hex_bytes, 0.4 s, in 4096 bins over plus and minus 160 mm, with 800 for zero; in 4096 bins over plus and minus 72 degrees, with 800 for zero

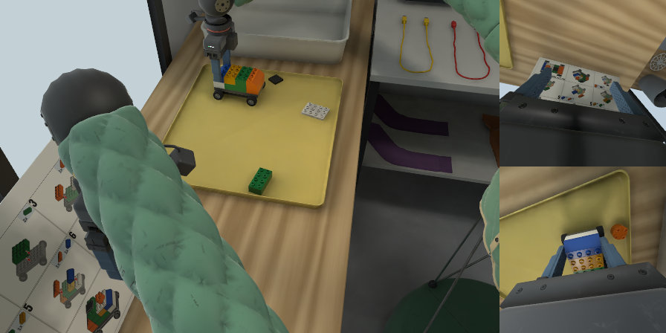R -95 706 1039, 0 100 1, 31 -1 95, 62. L -170 493 349, 0 100 0, -20 0 -98, 110. Camera 780, -2 73 69, 100 3 0

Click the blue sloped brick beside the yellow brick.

7FE80279C8027FD8017847FB7FF804800800800000
